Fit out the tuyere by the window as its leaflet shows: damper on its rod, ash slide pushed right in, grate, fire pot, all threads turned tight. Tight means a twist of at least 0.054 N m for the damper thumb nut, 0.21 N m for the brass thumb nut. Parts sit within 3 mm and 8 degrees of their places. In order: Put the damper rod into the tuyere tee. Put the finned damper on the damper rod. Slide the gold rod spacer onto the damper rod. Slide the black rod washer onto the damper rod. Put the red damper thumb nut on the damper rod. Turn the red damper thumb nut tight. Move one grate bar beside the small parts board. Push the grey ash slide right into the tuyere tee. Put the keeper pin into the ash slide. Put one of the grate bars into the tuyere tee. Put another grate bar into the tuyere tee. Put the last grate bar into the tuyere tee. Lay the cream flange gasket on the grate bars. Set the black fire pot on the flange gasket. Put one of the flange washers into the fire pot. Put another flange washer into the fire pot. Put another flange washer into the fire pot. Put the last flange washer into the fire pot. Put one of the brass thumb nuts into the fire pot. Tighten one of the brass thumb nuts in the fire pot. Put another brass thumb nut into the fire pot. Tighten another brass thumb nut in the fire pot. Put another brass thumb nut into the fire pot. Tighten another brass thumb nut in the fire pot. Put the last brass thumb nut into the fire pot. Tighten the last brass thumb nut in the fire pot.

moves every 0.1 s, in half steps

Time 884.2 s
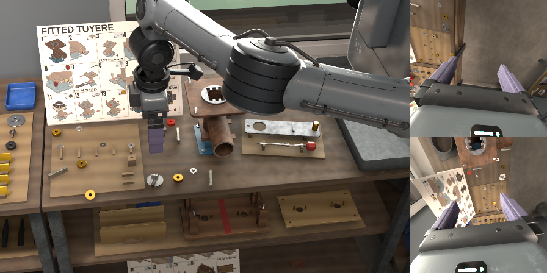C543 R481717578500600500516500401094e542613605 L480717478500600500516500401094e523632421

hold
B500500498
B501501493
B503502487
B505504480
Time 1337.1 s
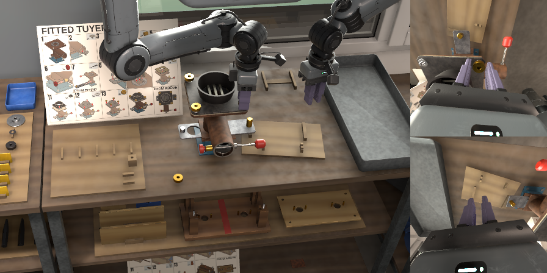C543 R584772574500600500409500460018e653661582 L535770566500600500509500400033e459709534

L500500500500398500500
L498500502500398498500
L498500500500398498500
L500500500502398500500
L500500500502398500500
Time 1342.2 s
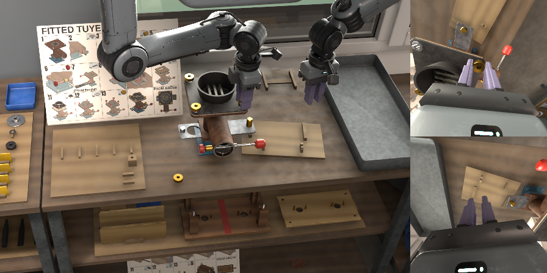C543 R584772574500600500409500460018e654661582 L535770566500600500518500402026e458709534

L500500500500580500507
L500500500500558500500
L500500500502530500500
L500500502
L500500502500500500500
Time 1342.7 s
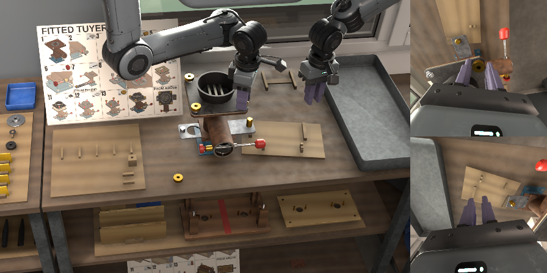C543 R584772574500600500409500459018e654661582 L535770566501600501473501404033e461709536

hold
hold
hold
L500500500500478500500
L500500500500452500500
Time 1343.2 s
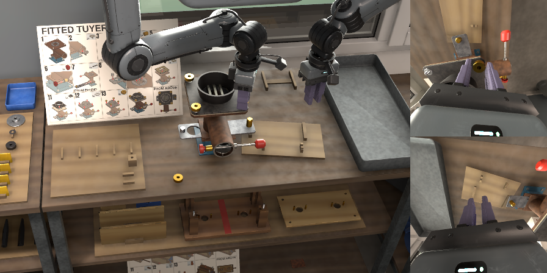C543 R584772574500600500409500460018e654661582 L535770566500600501485501401033e461709536

L500500498500426500500
L500500500500406500500
L498500500500400500500
L500498500500398498500
L500500500500398498500
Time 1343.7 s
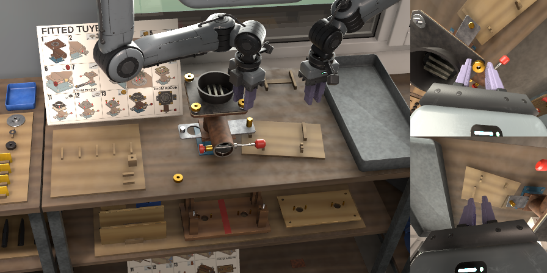C543 R584772574500600500409500459018e654661582 L535770566500600500569500428033e456709533

L500500500500398500500
L498500500500398500500
L498500500500398500500
L500500500502398500500
L500500500502398500500
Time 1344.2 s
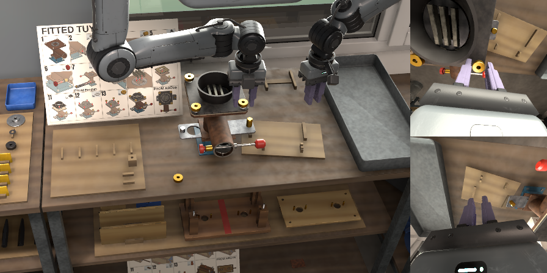C543 R584772574500600500409500460018e654661582 L535770566500600501598500518033e452709533

L500500500500398500500
L500500500500398500500
L500498500500398500500
L500498500500398498500
L500500500500398500500
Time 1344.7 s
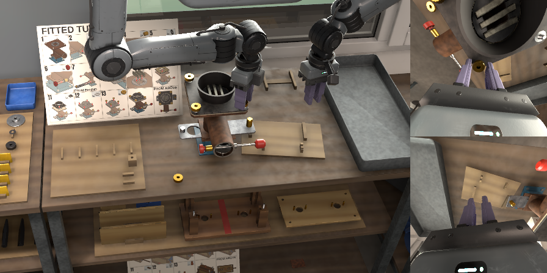C543 R584772574500600500409500460018e654661582 L535770566500600500538500593033e450708534

L500500500500398500500
L502500500500398500500
L500500500500398500500e509500515
L500500500500398500500
L500500500500400500500
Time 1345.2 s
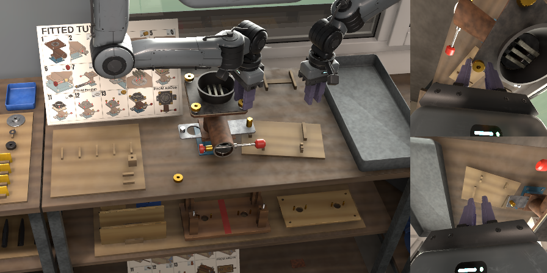C543 R584772574500600500409500459018e654661582 L535770566500600500443500582033e452708536

L500500500500398500500
L500500500500402500467
L500500500500420500500
L500500500500444500500
L500500500500470500500
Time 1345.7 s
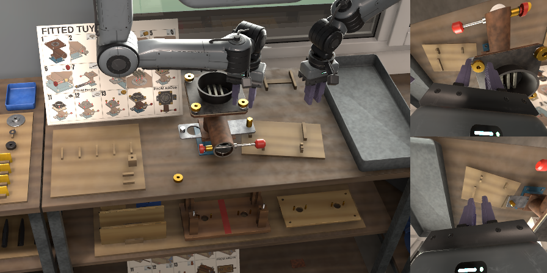C543 R584772574500600500409500459018e654661582 L535770566501600500402501522029e455709538

hold
hold
hold
hold
L500500500500524502500
L500500500500548502500
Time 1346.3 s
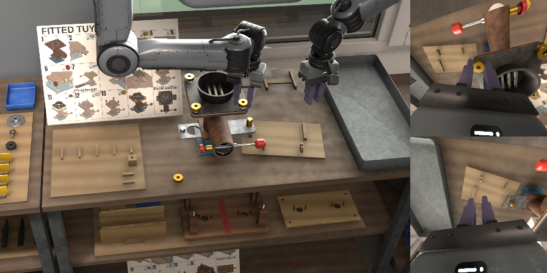C543 R584772574500600500409500459018e654661582 L535770566500600500406500533026e455709538

L500500500500572500500
L500500500500594500500
L500500500502604500500
L500500500502602500500
L500500500500602502500
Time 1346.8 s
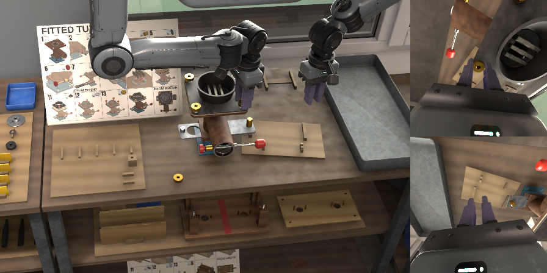C543 R584772574500600500409500459018e654661582 L535770566500600500468500595026e451708536

L500500500502604502500
L500500500502604500500
L500500500500602500500
L500500500500602500500
L500500500500602500500
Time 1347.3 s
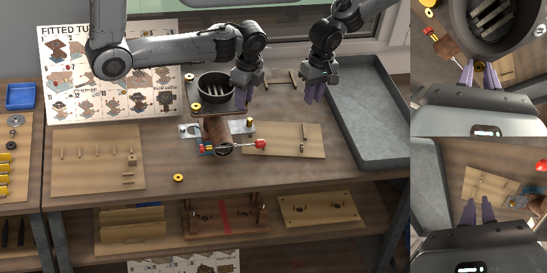C543 R584772574500600500409500460018e654661582 L535770566500600500563500578026e450708534

L500500500500602500500
L500500500500602500500
L500500500500602500500
L500500500500604500500
L500500500500604500500e504500502
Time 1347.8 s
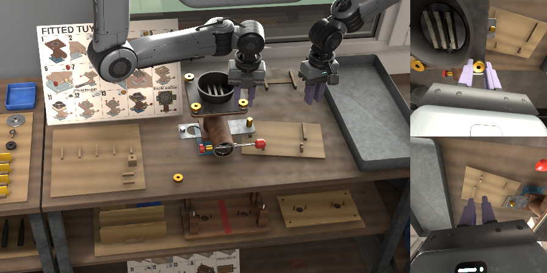C543 R584772574500600500409500460018e654661582 L535770566500600500599500489026e453708533

L500500500500602500500
L500500500500602500500
L500500500502604500500
L500500500502604500500
L500500500500602500500
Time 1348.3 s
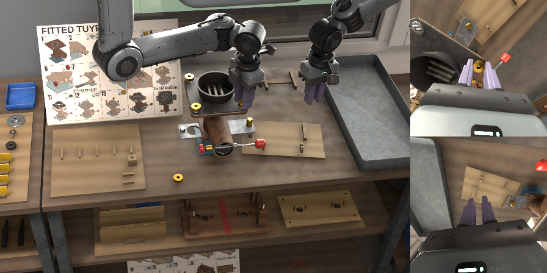C543 R584772574500600500409500459018e653661582 L535770566501600500545500410026e456709534

L500500500500602502500
L500500500502600502510
L500500500500582500507
L500500500500558500500
L500500500500530500500
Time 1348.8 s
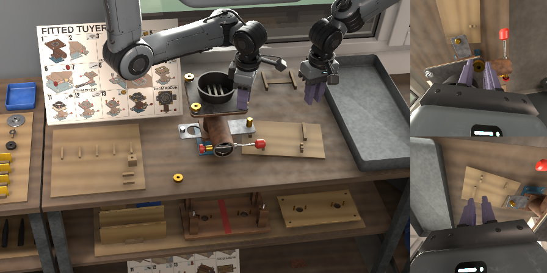C543 R584772574500600500409500460018e653661582 L535770566500600500471500404030e461709535

hold
hold
hold
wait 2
L500500502500478500500
L500500502500452500500
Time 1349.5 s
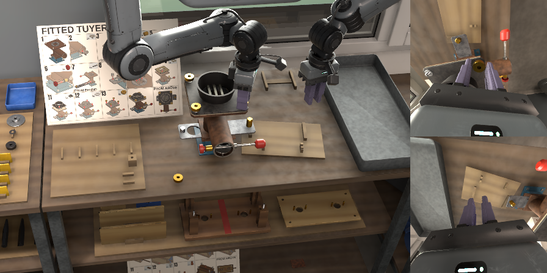C543 R584772574500600500409500459018e653661582 L535770566500600500482500402033e462709535

L500500500500426500500
L500500498500406500500
L498500498500398500500
L500498500502398500500
L500500502502398500500
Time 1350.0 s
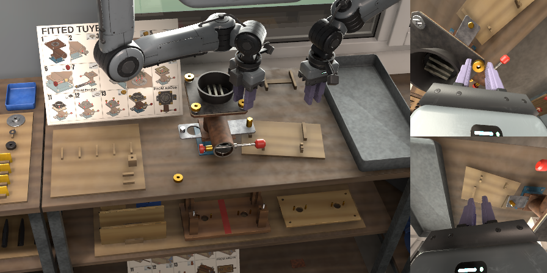C543 R584772574500600500409500459018e653661582 L535770566500600500567501426033e456709534

L500500500500398498500
L500500500500398498500
L500500500500398500500
L500498500500396500500
L500500500500396500500
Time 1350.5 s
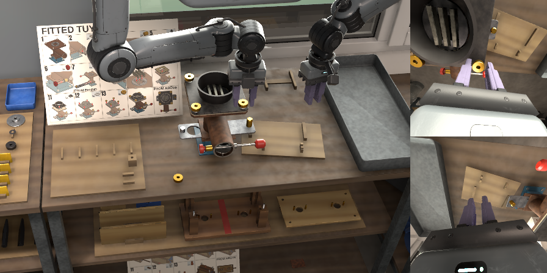C543 R584772574500600500409500460018e653661582 L535770566500600500599500517033e452708533

L498500500500398500500
L500500500502398500500
L500500498500398500500
L500500500500398500500
L500500500500398500500
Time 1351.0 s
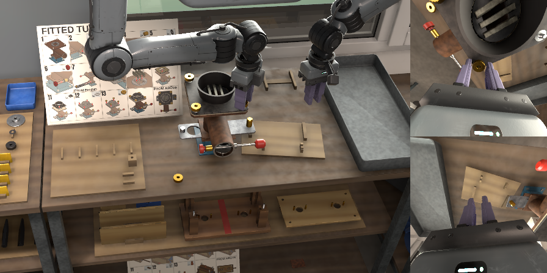C543 R584772574500600500409500460018e653661582 L535770566500600500539500592033e450708534

L500500502500398500500
L500500500500398500500
L500500498500396500500e509502515
L500500500500398500500
L500500500500398500500
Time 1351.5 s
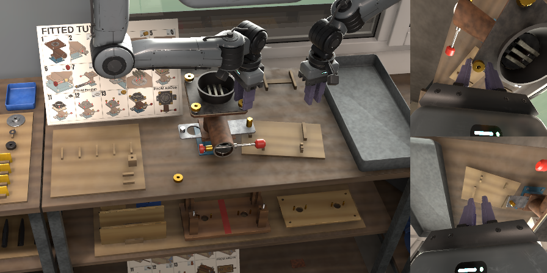C543 R584772574500600500409500460018e653661582 L535770566500600500444500583033e452708536

L500500500500398500500
L500500500500398500500
L500498500500396500500
L500498500500400500467
L500500502500420500500
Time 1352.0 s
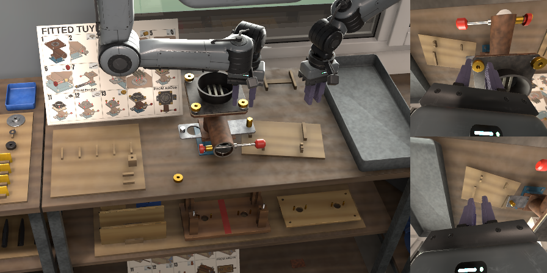C543 R584772574500600500409500460018e654661582 L535769566501600500400501501033e456709539

L502500500500444500500
L500500500500470500500
hold
hold
hold
hold
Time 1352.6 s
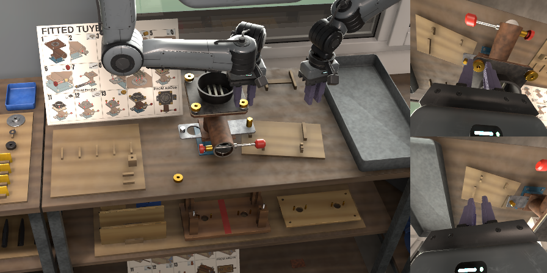C543 R584772574500600500409500459018e654661582 L535769566501600500402501481027e458709540

L500500500500522500500
L500500500500548502500
L500500500500572502500
L500500500500592500500
L500500500500602500500
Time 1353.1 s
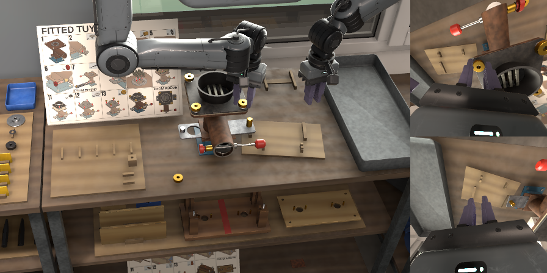C543 R584772574500600500409500459018e653661582 L535770566500600500410500543027e455709538

L500500500500602500500
L500500500502602500500
L500500500502602500500
L500500500500602502500
L500500500500602502500
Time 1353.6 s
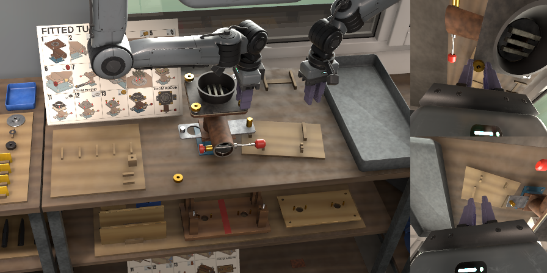C543 R584772574500600500409500459018e654661582 L535770566500600500487500599027e451708536

L500502500500602500500
L500502500500600500500
L500502500500600500500
L500502500500602500500
L500502500500602500500
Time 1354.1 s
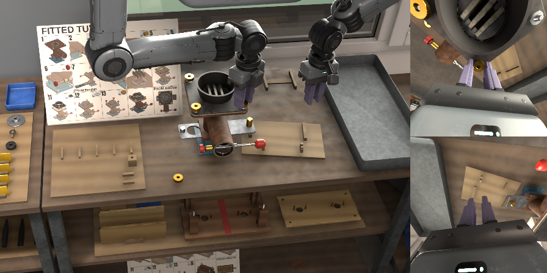C543 R584772574500600500409500460018e654661582 L535770566500600500575500566027e451708534

L500502500500602500500
L500502500500602500500
L500502500500602500500
L500502500500600500500e502500502
L500502500500600500500
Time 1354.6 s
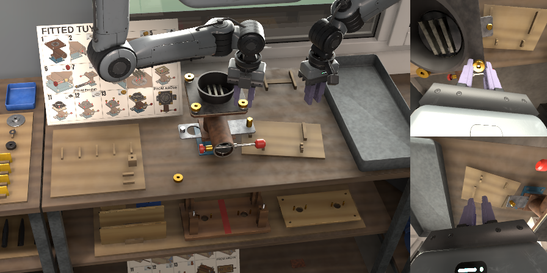C543 R584772574500600500409500459018e653661582 L535770566500600500597500474027e452708533

L500502500500604500500
L500502500500604500500
L500502500500604500500
L500500502500600500500
L500500500500582500500
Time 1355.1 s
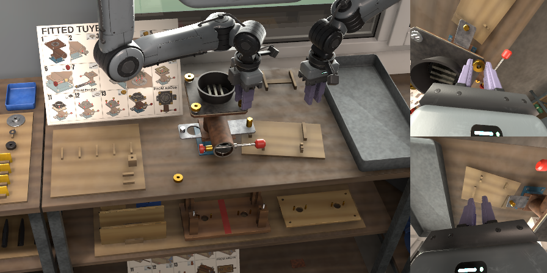C543 R584772574500600500409500459018e653661582 L535770566501600500535500406028e456709534

L500500500500560500500
L500500500500532502500
hold
hold
hold
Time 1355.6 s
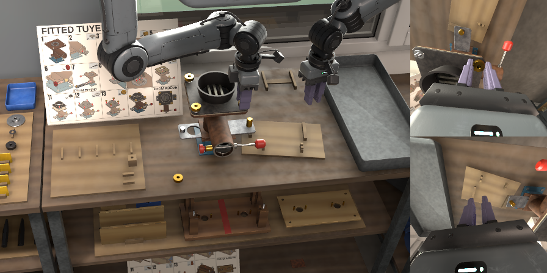C543 R584772574500600500409500459018e653661582 L535770566500600500515500401027e459709534

L500500500500522500500
L500500500500540500500
L502500500500530500500
hold
hold
